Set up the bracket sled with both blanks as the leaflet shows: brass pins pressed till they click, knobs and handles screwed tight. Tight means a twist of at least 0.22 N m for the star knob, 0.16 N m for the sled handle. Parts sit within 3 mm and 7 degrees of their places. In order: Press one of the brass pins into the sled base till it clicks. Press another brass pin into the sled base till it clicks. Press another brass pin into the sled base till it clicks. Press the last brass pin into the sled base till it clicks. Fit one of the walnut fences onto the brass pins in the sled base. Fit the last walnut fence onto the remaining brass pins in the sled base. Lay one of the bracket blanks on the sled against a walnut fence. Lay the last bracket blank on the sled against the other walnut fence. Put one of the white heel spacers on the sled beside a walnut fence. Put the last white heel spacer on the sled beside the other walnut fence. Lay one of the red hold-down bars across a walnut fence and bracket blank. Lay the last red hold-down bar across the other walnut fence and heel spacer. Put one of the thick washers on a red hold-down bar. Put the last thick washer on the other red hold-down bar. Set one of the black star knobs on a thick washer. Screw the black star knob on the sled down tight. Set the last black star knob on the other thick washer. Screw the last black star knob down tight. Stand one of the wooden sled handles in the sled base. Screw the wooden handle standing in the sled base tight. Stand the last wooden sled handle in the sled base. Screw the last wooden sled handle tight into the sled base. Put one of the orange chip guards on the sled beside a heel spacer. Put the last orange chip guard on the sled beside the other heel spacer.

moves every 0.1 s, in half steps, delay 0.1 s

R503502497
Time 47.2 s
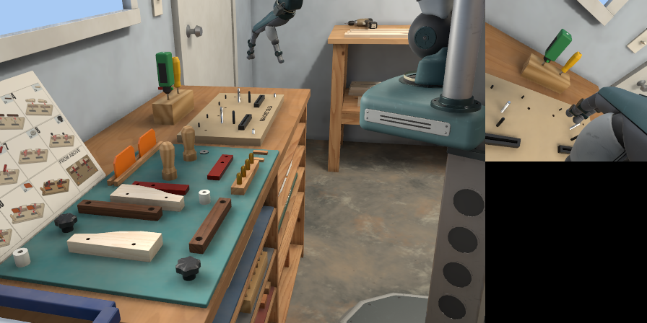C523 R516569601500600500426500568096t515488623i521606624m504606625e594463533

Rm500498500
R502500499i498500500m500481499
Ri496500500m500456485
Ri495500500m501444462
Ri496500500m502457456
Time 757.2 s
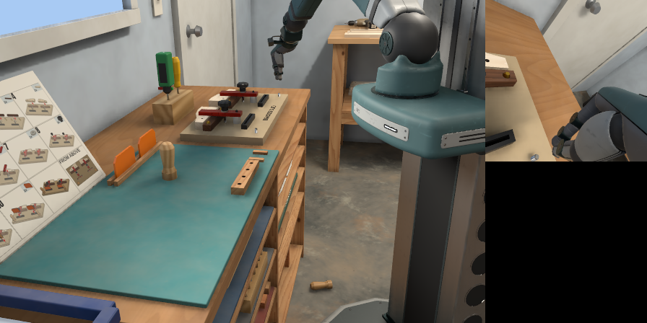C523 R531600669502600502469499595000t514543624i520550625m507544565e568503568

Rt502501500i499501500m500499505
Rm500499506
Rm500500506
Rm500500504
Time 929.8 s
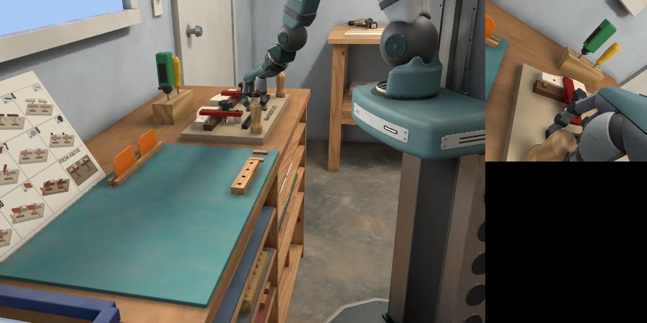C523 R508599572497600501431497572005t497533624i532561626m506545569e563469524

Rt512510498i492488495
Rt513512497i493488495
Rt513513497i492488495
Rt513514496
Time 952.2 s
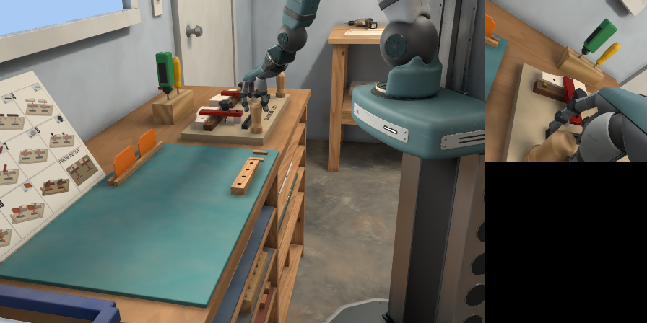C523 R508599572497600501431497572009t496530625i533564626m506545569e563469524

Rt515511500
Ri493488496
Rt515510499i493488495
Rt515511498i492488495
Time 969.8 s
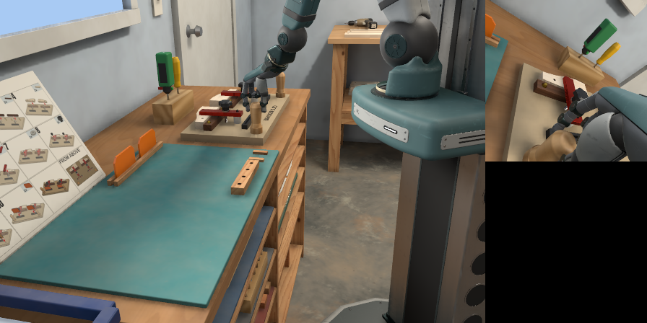C523 R508599572497600501431497572011t503529625i527565626m507545569e563469524

Rt515517495i492485495
Rt513518494
hold
Rt503499499i498502500
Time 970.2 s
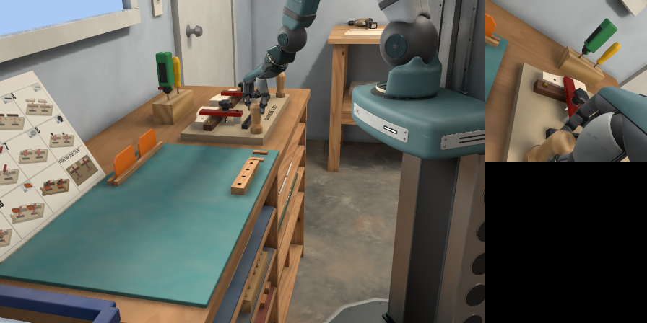C523 R508599572497600501431497572016t515526625i516569626m507545569e563469524

Rt501496500i499505500
Rt499496500i500505500
Rt492498500i507502500
Rt484503500i514497500
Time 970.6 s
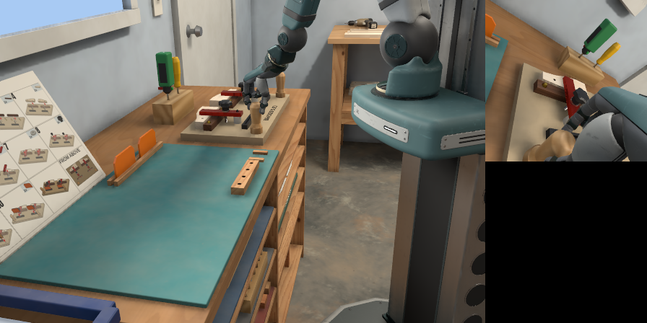C523 R508599572497600501431497572021t516523625i514573626m507545569e563469524

Rt481508500i518492500
Rt485510499i513491499
Rt496512499i504489499
Rt508515499i495486497
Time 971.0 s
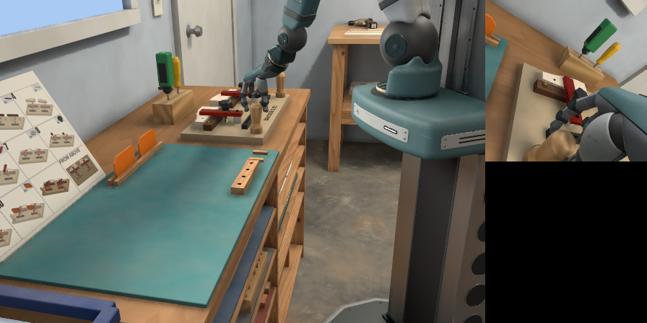C523 R508599572497600501431497572011t496529625i533566625m507545569e563469524

Rt513517499i491484496
Rt515510500i492488496
Rt515510500
Rt515510499i492489496
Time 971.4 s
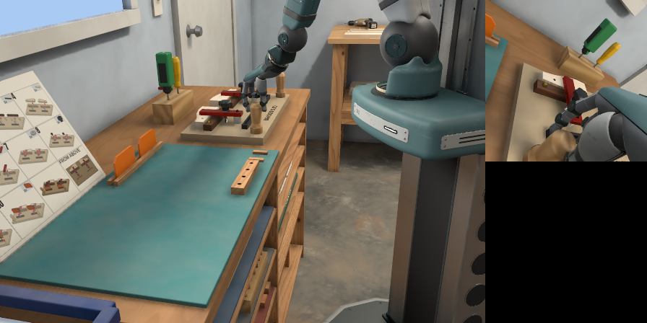C523 R508599572497600501431497572006t498533625i530562626m507545569e563469524

Rt516512497i492488495
Rt516513496i491488495
Rt516514496i492487495
Rt516516495i493486495
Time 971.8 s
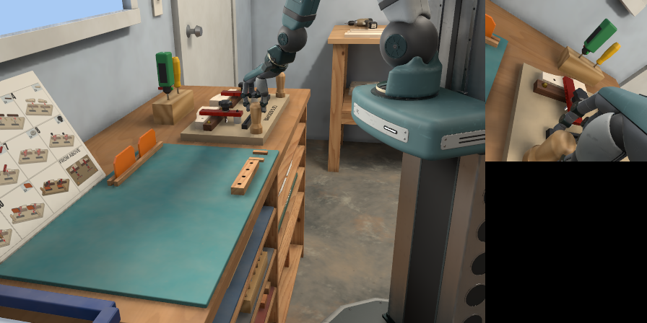C523 R508599572497600501431497572012t504528625i524566626m507545569e563469524

Rt514517495i494485495
Rt512518494
Rt505500500i496501500
Rt503497499i499504500
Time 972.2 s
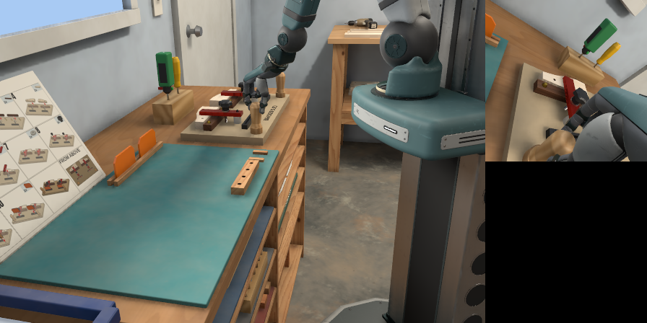C523 R508599572497600501431497572016t514526625i515569625m507545569e563469524

Rt501496500i499505500
Rt496497500i504503500
Rt488501500i512500500
Rt482506500i518494500
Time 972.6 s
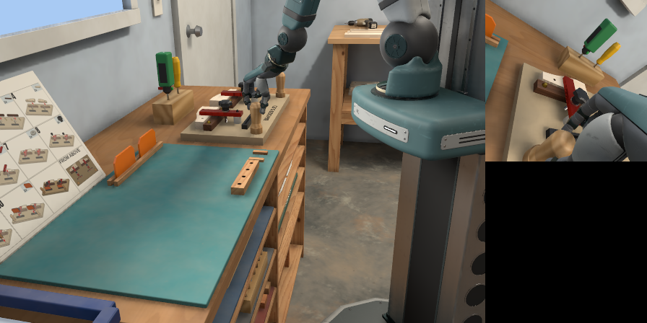C523 R508599572497600501431497572022t515522625i515573626m507545569e563469524

Rt483509499i517491500
Rt492511499i508490499
Rt503514500i498487498
Rt511516499i491484496
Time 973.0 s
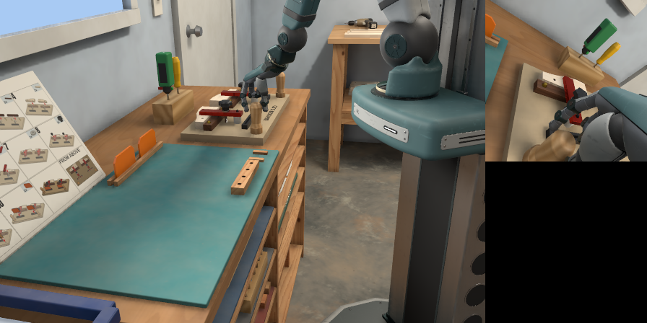C523 R508599572497600501431497572008t496531624i534564625m507545569e563469524

Rt515511500
Ri492488496
Rt515510499i492488496
Rt515512498i492488495
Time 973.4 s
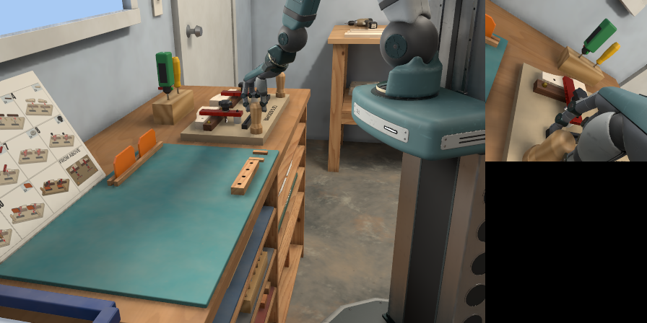C523 R508599572497600501431497572007t500532625i531562626m507545569e563469524

Rt515513497i491488495
Rt515514496i491487495
Rt515515495i492486495
Rt514517495i494485495
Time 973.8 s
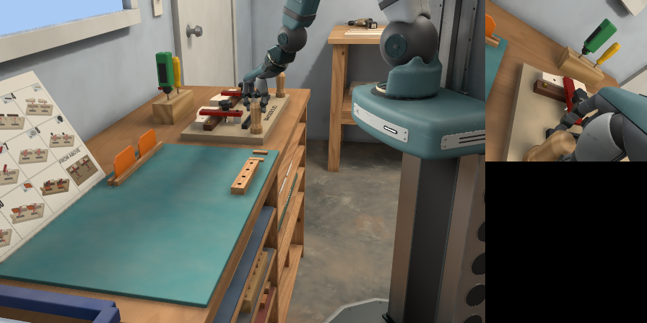C523 R508599572497600501431497572014t507527625i522567626m507545569e563469524

Rt512519494i496484495
Rt506500500i496501500
Rt504498499i498503500
Rt502496499i499505500
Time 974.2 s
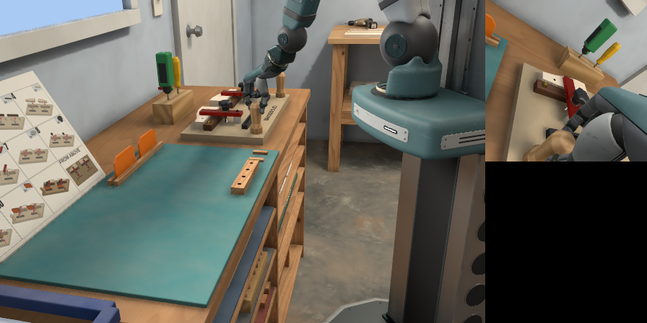C523 R508599572497600501431497572017t515525625i515570626m507545569e563469524

Rt498497499i501504499
Rt490499500i508501500
Rt483504500i515496500
Rt482509500i518492500
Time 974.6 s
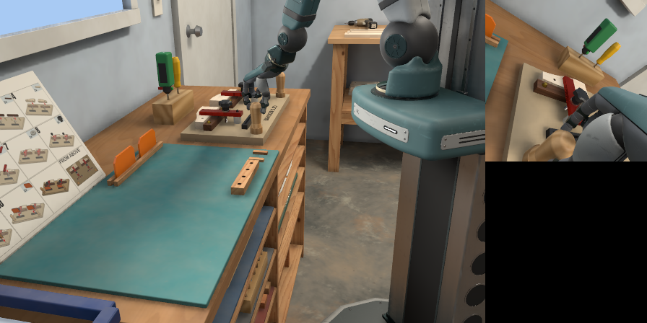C523 R508599572497600501431497572022t511522625i519574626m507545569e563469524

Rt488510500i512491500
Rt499512500i502489499
Rt509516500i494485497
Rt513517499i491483495
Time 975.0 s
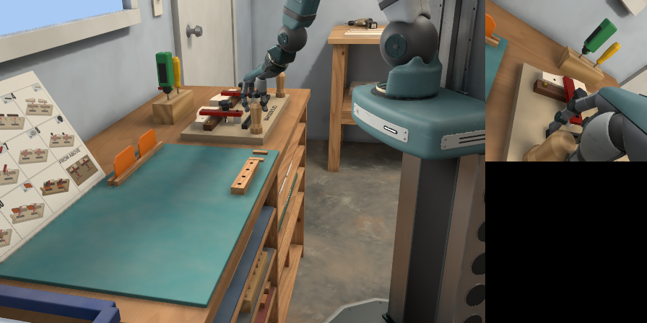C523 R508599572497600501431497572007t497531625i533563625m507545569e563469524

Rt515512500i492488496
hold
Rt515511498i491488495
Rt515513497i491488495
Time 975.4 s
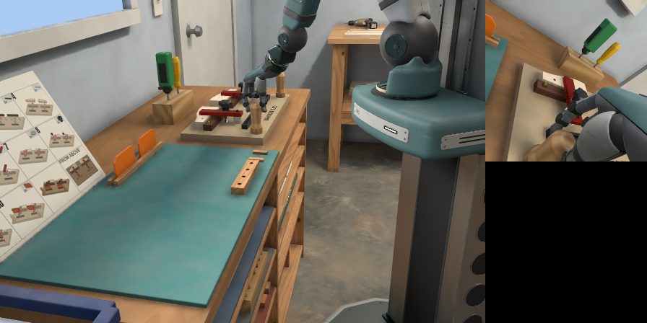C523 R508599572497600501431497572008t500531625i530563626m507545569e563469524

Rt515514496i491488495
Rt515516495i492487495
Rt514517494i494485495
Rt512519494i495484495
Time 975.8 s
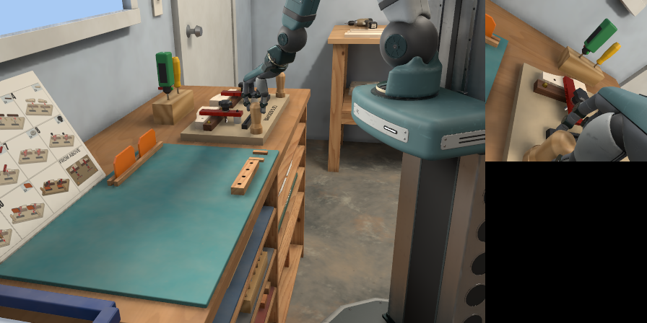C523 R508599572497600501431497572015t510526626i521568626m507545569e563469524

hold
Rt503500499i497502500
Rt501497499i499505500
Rt499496499i500505500
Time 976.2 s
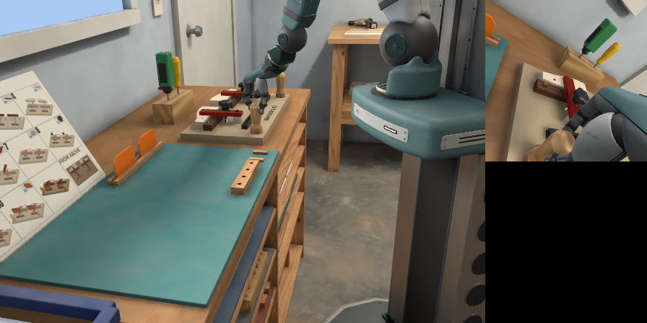C523 R508600572497600501431497572018t517525625i514570626m507545569e563469524

Rt493498500i505503500
Rt485502500i513499500
Rt481507500i518493500
Rt484509499i516491500
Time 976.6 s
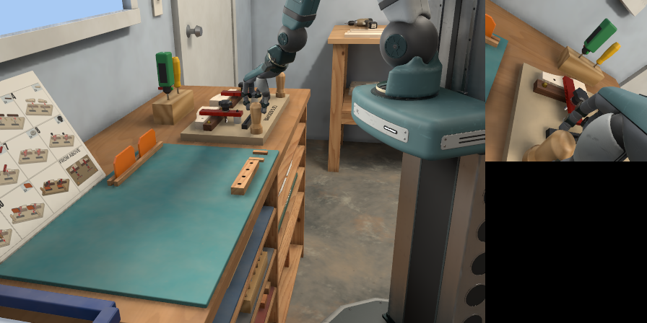C523 R508599572497600501431497572021t507523625i523573626m507545569e563469524

Rt494511499i506490499
Rt505514500i496487498
Rt513517499i491484495
Rt515511500i492487496
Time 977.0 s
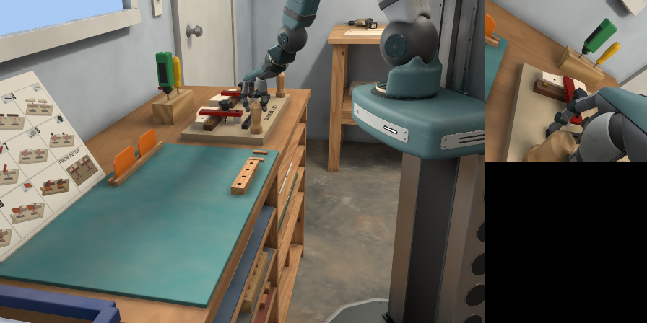C523 R508599572497600501431497572006t497533625i532562625m507545569e563469524

Rt515511500
Rt515510499i492488496
Rt514512497i491488495
Rt515513496i491488495
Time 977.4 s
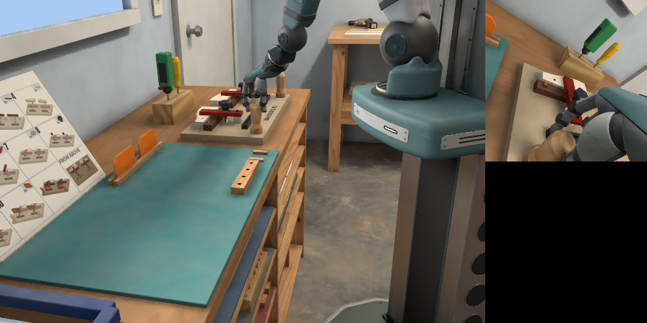C523 R508599572497600501431497572008t501530626i530563626m507545569e563469524

Rt515515495i491487494
Rt514517495i492486495
Rt513518494i493485495
Rt511519494
